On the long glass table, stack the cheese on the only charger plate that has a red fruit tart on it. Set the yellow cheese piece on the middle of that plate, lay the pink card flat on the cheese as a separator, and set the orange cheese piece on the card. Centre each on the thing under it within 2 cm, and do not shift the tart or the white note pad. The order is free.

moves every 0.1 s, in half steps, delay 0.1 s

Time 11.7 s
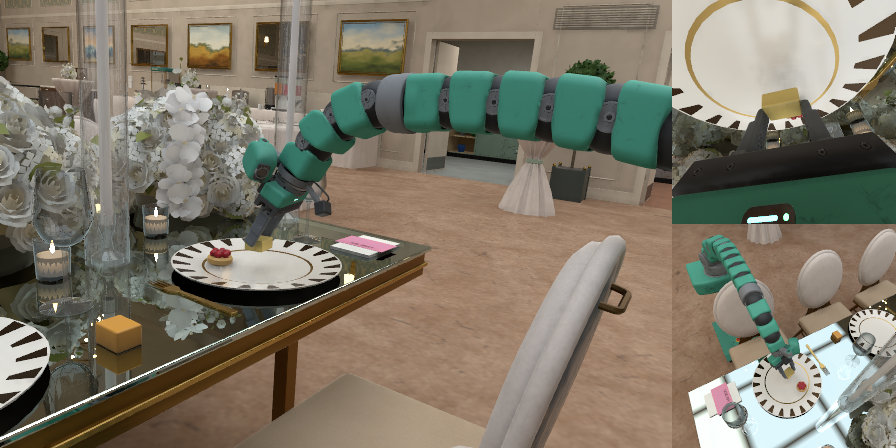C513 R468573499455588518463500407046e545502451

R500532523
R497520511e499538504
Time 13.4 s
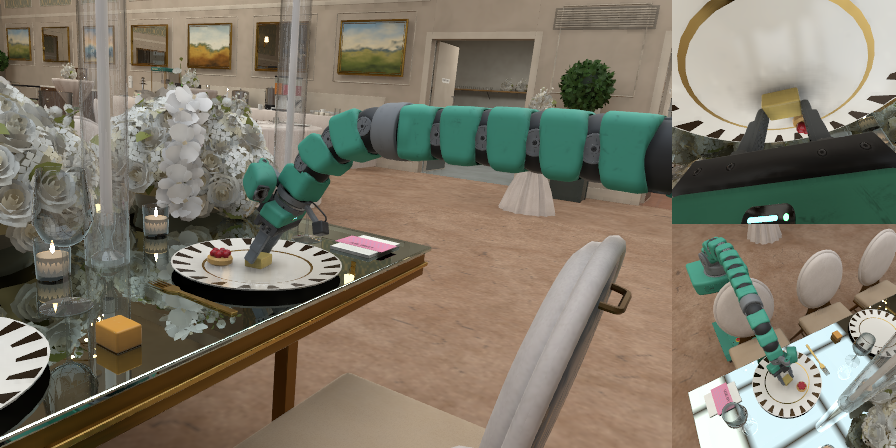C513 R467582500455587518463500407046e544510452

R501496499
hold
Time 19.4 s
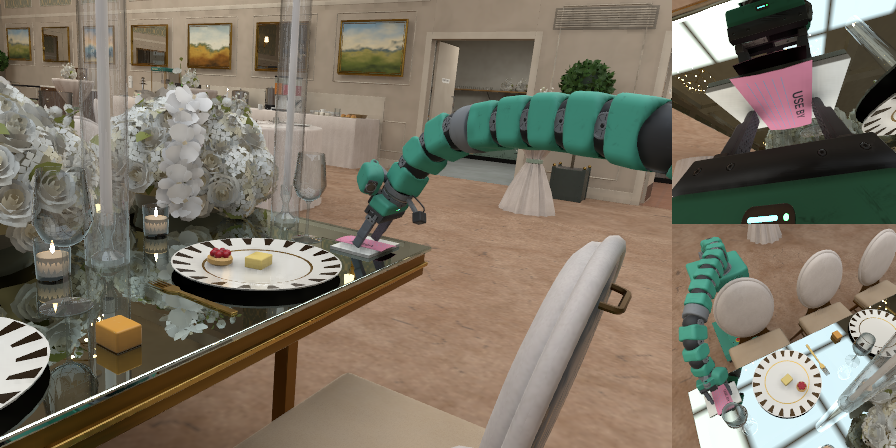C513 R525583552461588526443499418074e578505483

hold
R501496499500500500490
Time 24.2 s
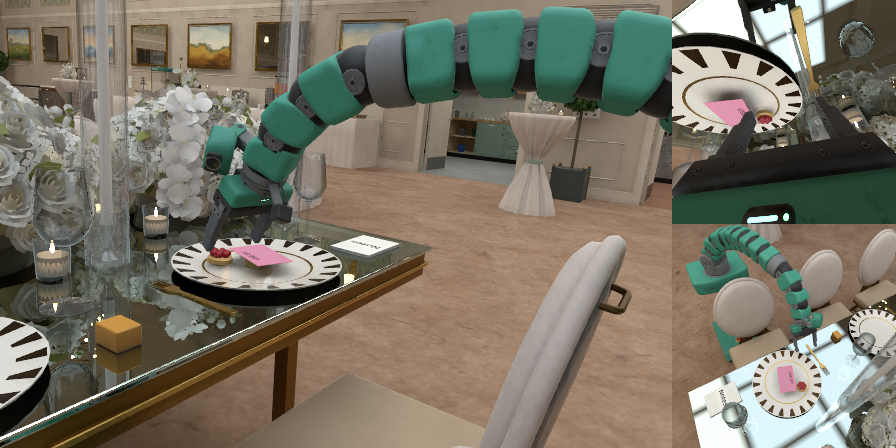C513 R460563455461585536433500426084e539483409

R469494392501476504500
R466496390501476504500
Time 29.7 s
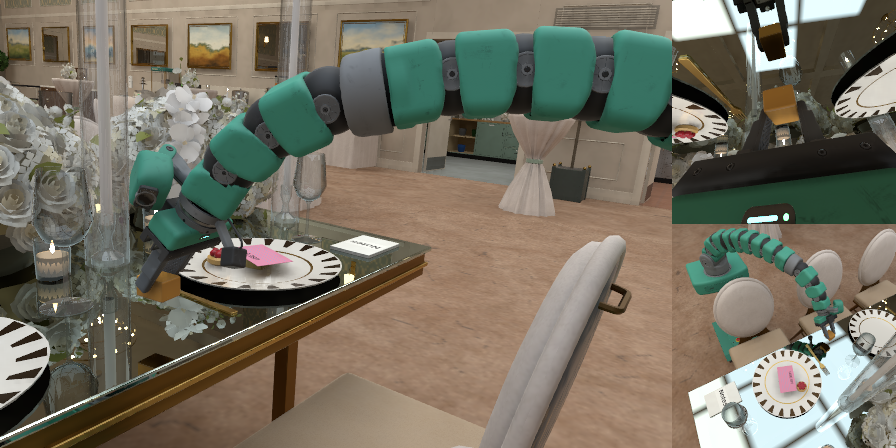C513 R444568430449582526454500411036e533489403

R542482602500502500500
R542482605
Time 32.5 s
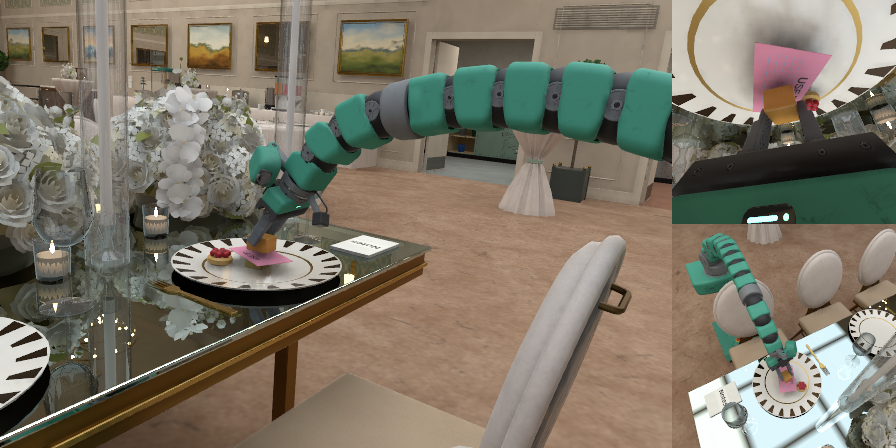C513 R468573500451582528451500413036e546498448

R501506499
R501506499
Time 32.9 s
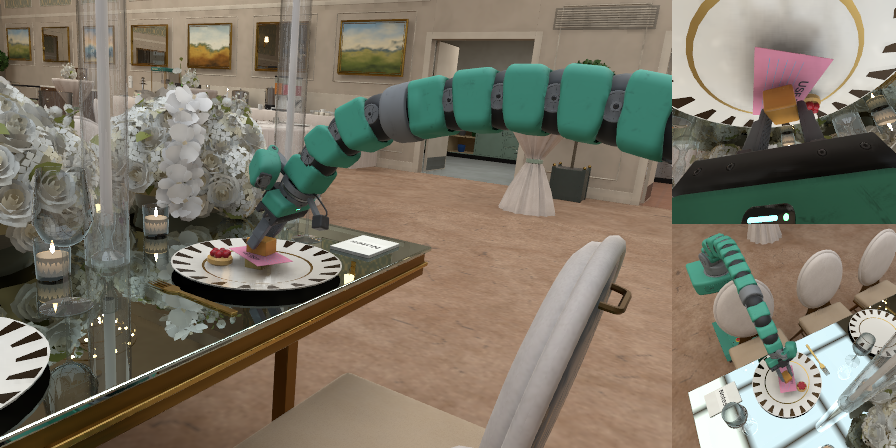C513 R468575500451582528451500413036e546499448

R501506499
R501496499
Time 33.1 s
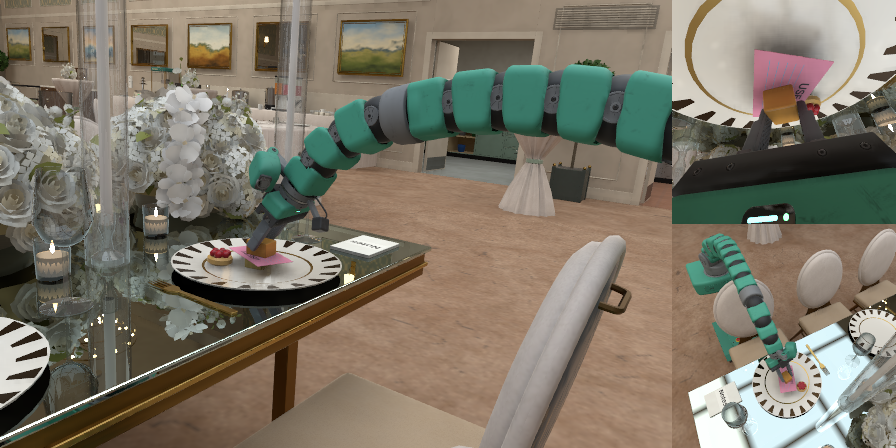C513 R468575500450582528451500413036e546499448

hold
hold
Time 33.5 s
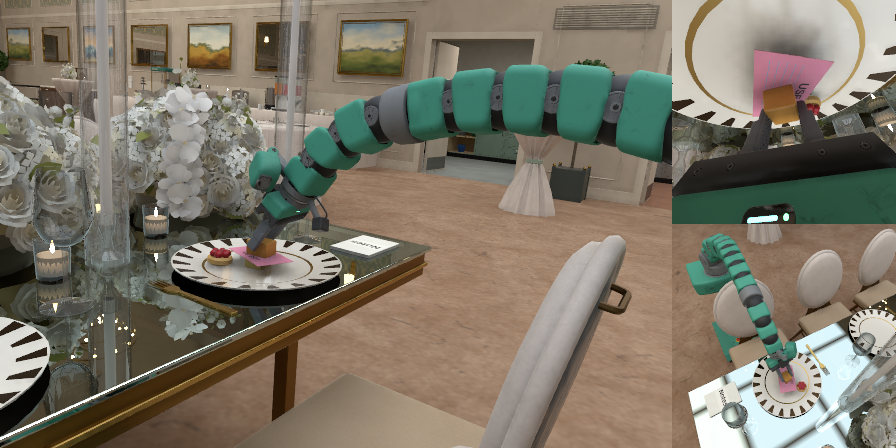C513 R468575500451582528451500413036e546499448

hold
R500496500500500500517
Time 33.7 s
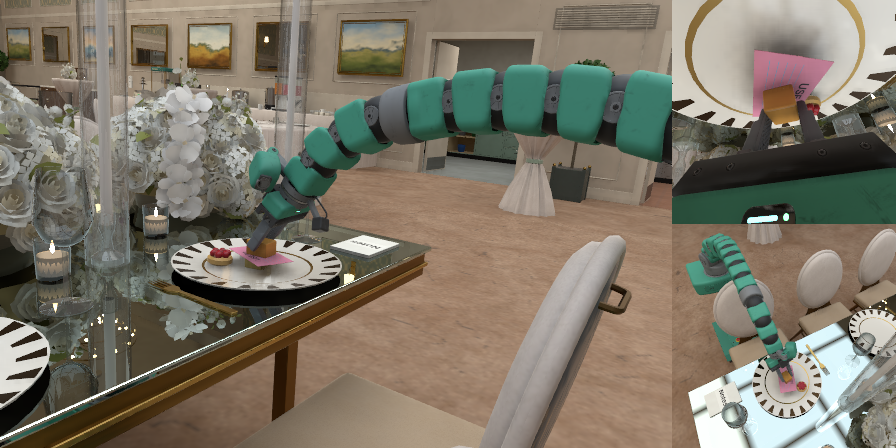C513 R468575500451582528451500413036e546499448

hold
hold
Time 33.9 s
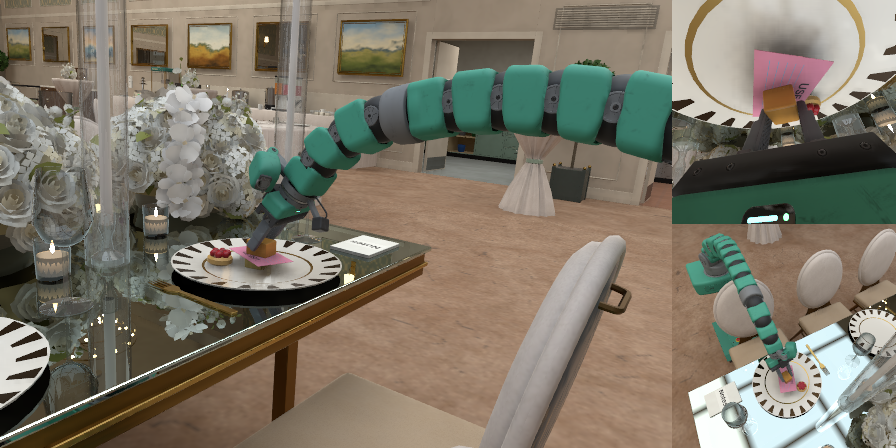C513 R468575500451583528451500413036e546499448

hold
R504494499
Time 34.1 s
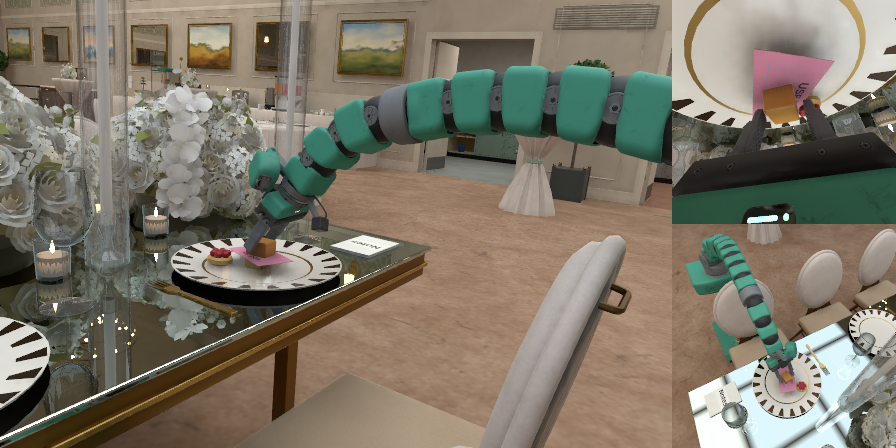C513 R468575500451583528451500413053e546499448

R513480493
R524460487
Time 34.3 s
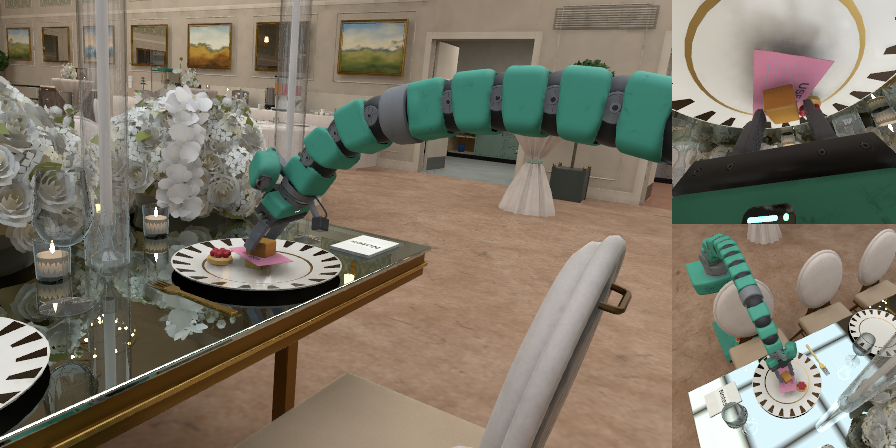C513 R469575500451583528451500413053e547497448

R538440479499502499500
R552428470497502497500
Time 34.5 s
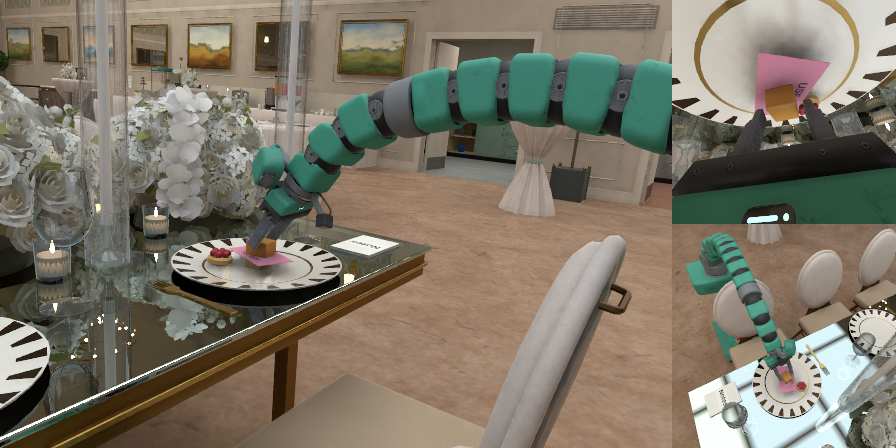C513 R471570498451582528451500413053e550489447

R565422463496502493500
R572426459493502487500
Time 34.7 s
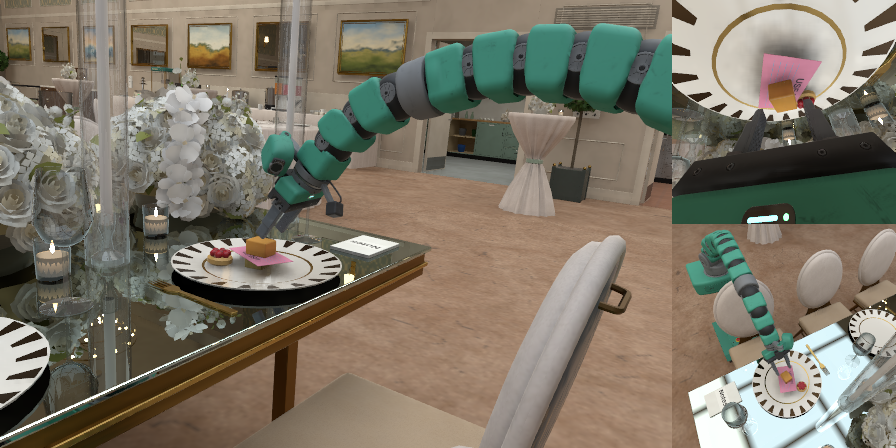C513 R477563495452583528450500413053e556478446

R565436461492502486500
R557446469492502489500
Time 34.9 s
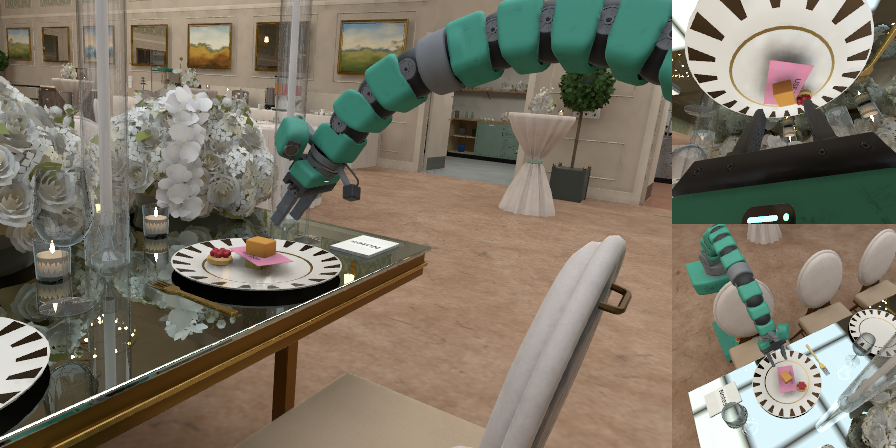C513 R483558491454585527450500413053e559474445

R542464478494502491500
R528474486
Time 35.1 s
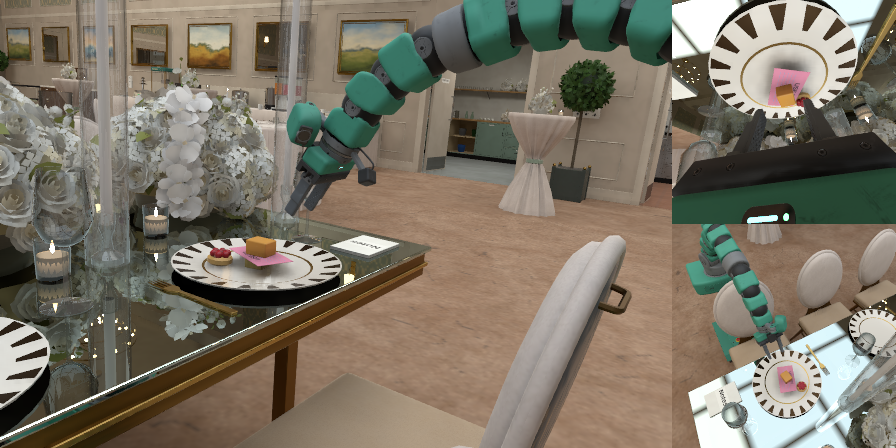C513 R489552488457587525450500414053e563466444

R516488493
hold
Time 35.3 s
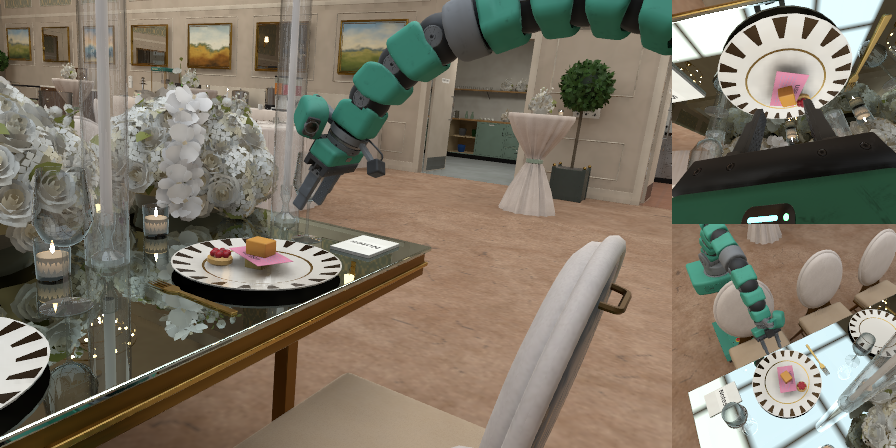C513 R492550486459588525449500414053e566462443

R500494500499500499500
hold
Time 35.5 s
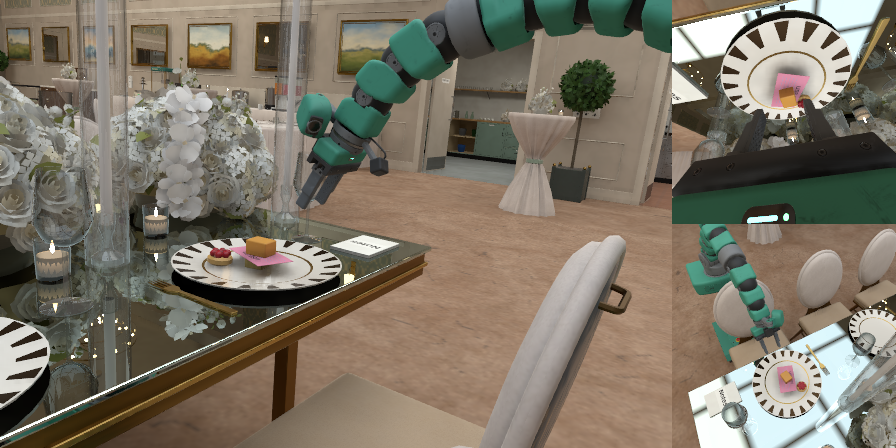C513 R493549486459588524449500414053e566462443

hold
hold
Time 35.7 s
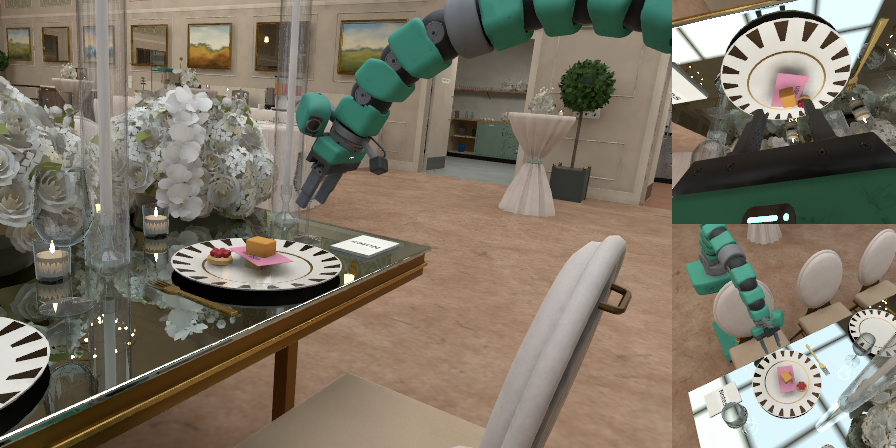C513 R492549486460588524449500414053e566462443

hold
hold
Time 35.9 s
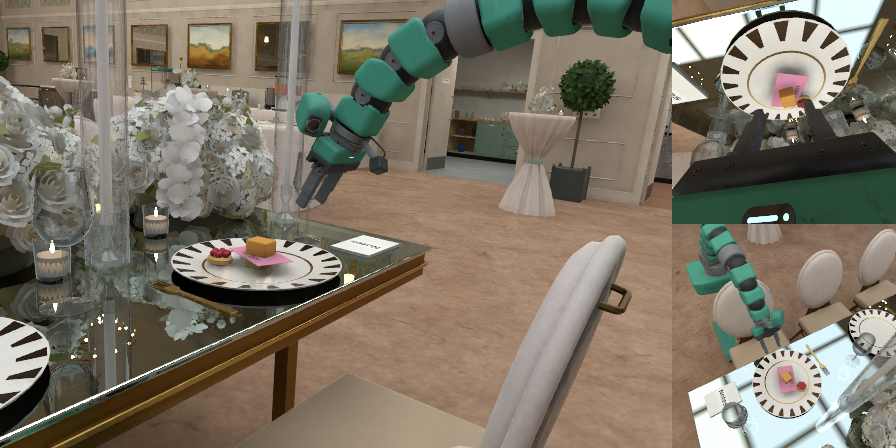C513 R492549486460588524449500414053e566462443

hold
hold
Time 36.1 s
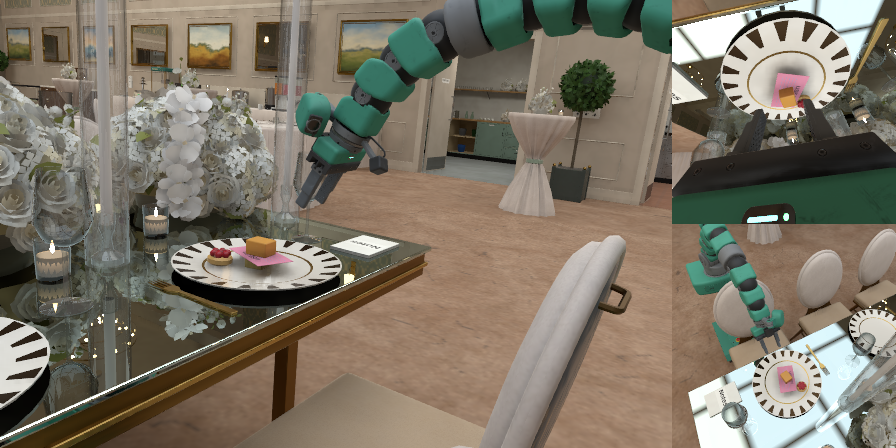C513 R492549486460588524449500414053e566462443

hold
hold
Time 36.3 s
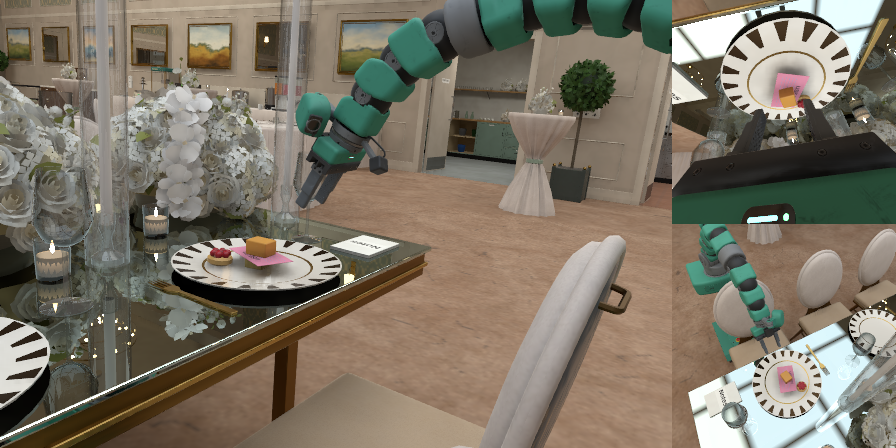C513 R492549486460588524449500414053e566462443

hold
hold
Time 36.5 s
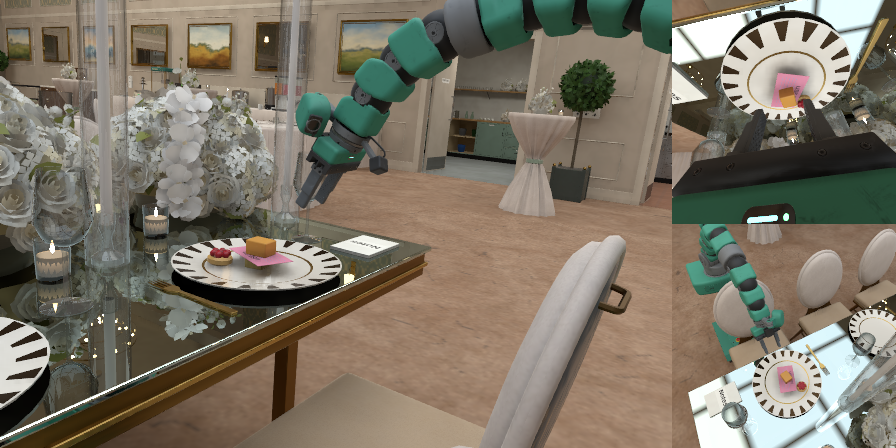C513 R492549486460588524449500414053e566462443

done
